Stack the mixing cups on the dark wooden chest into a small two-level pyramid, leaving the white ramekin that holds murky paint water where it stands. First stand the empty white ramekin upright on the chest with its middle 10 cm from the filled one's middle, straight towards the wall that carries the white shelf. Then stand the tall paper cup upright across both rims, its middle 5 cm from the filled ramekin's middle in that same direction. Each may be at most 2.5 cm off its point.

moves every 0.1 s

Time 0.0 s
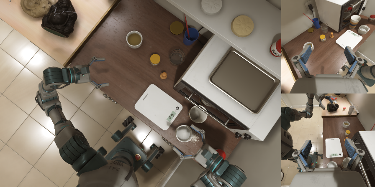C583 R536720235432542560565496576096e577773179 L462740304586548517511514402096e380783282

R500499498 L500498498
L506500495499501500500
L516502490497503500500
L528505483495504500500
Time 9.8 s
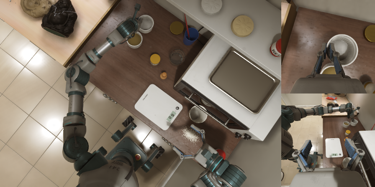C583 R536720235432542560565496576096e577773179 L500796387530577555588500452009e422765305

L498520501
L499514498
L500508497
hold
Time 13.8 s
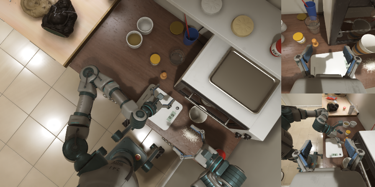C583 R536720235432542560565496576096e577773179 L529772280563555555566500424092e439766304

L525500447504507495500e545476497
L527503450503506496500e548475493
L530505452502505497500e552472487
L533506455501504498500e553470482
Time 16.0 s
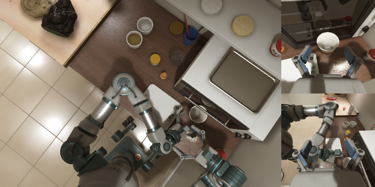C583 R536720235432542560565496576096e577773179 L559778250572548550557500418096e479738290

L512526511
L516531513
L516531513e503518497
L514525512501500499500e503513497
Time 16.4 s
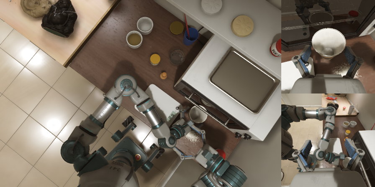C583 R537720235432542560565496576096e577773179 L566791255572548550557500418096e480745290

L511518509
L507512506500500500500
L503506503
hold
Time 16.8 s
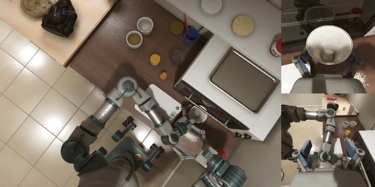C583 R537720235432542560565496576096e577773179 L570796257572548551558501418096e481749289

hold
L498498500500500500480
hold
L499498500
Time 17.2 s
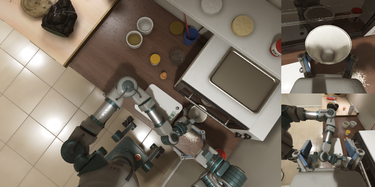C583 R537720235432542560565496576096e577773179 L570796257572548551558501418079e481749289

hold
L499498499500500499495
hold
hold
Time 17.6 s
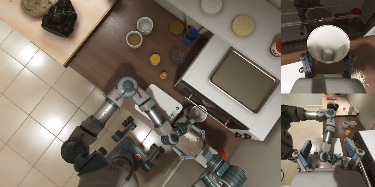C583 R537720235432542560565496576096e577773179 L570796257572547551558500418075e481749289

hold
L492490498
L484481496
L474473499500498500500
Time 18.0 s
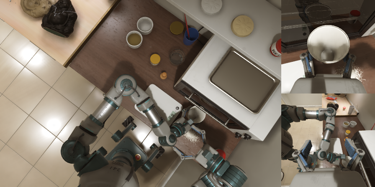C583 R537720235432542560565496576096e577773179 L565791256572547551558500418074e479747290

L464470504500495500500e484482512
L458473512500494500500e477483515
L456479518500493500500e473487515
L455483523500492500500e470477515
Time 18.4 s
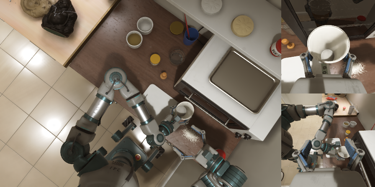C583 R537720235432542560565496576096e577773179 L548781262567547557564500423074e470740296

L455486526500491500500e468478514
L456488530500490500500e463487514
L460488534500491500500e459492513
L463489538500491501500e455494513
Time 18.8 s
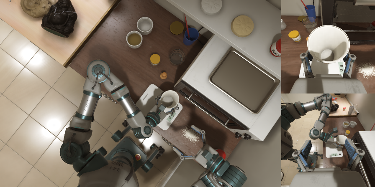C583 R536720235432542560565496576096e577773179 L530776276560547565573500432074e454732303

L466492540500490501500e454499511
L471490544500490500500e453497508
L475492545500491500500e457500504
L479492546501491500500e462500502
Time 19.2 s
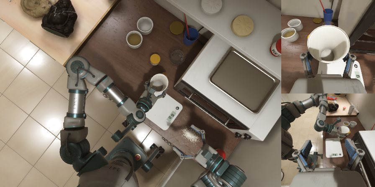C583 R536720235432542560565496576096e577773179 L519773297550548572582500443074e433732307

L483494543501493500500e469500499
L488496534500495500500
L492496523500497500500
L496496511500498500500
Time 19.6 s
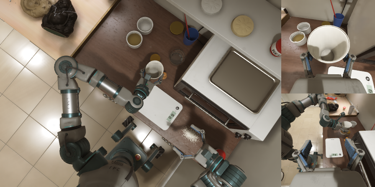C583 R536720235432542560565496576096e577773179 L515772311545548575586500448074e422732307

hold
hold
L500499498
L499499500
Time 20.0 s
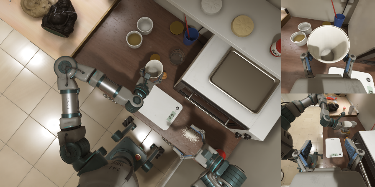C583 R536720235432542560565496576096e577773179 L515772311545548575586500449074e421732307

L496498509501499500500
L493497521501498500500
L489498534500497500500
L486498543500497500500
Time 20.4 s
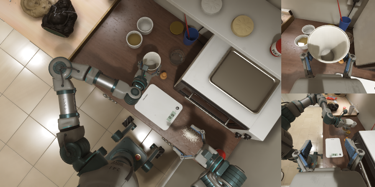C583 R536720235432542560565496576096e577773179 L512772323542548577588500452074e415734307

L485498547500497500500e477503496
L485499548e481500495
L485500549500498500500
L485501549
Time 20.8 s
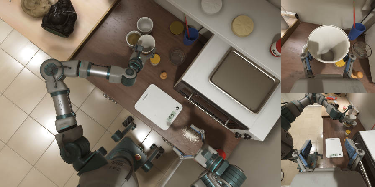C583 R536720235432542560565496576096e577773179 L506772345539548578589500455074e406735305

L486502548
L486505546501499500500
L487509544e500503500
L489514538
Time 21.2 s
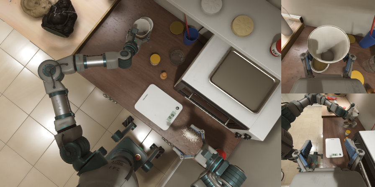C583 R536720235432542560565496576096e577773179 L501777366538548579590500456074e403737305

L492515527
L495516515
R500498498 L499513506
L500510501
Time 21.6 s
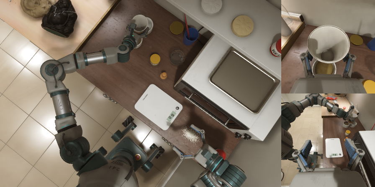C583 R536720235432542560565496576096e577773179 L500784372539548579590500456074e404739305

L500504499
hold
hold
hold
L500499499500500500522
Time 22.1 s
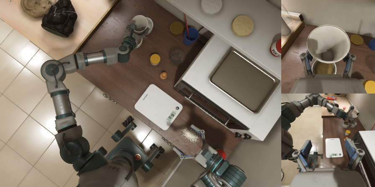C583 R536720235432542560565496576096e577773179 L500785372539548579590500456075e404740305

hold
hold
hold
hold
hold
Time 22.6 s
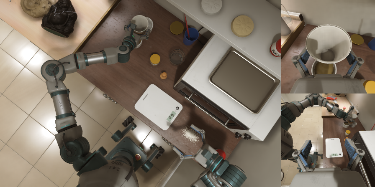C583 R536720235432542560565496576096e577773179 L500785372539548579590500456096e404740305

L498493495
L495486488
L492478479
L488471472
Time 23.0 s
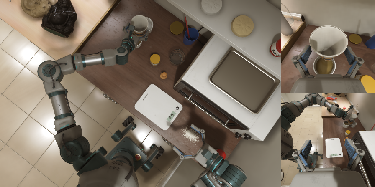C583 R536720235432542560565496576096e577773179 L498780368539548579590500456096e400739304

L486466467
L485465465e480492490
L485465465
L486467466
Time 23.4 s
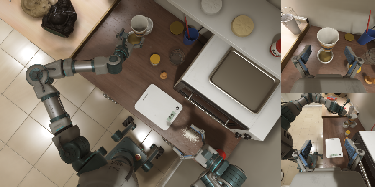C583 R536720235432542560565496576096e577773179 L491766354539547579590500456096e390737300

L488472470
L491479478
L494487487
L498493494
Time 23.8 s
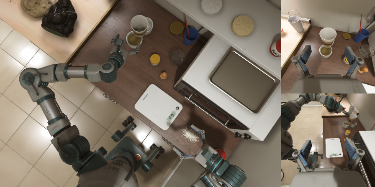C583 R536720235432542560565496576096e577773179 L486757345539547579590500456096e385736297

hold
hold
hold
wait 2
L501498497
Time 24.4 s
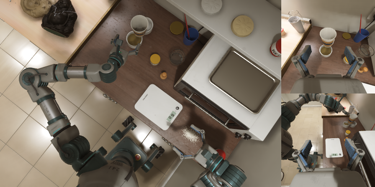C583 R536720235432542560565496576096e577773179 L486757344539548579590500456096e385736297

hold
hold
hold
hold
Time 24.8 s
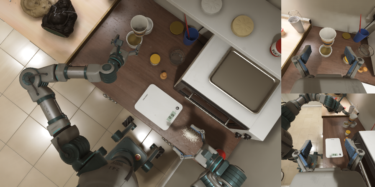C583 R536720235432542560565496576096e577773179 L486757344539548579590500456096e385736297

hold
hold
hold
hold
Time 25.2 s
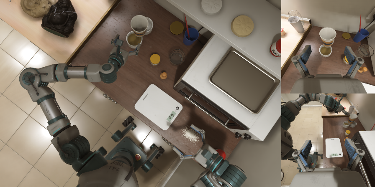C583 R536720235432542560565496576096e577773179 L486757344539548579590500456096e385736297

done
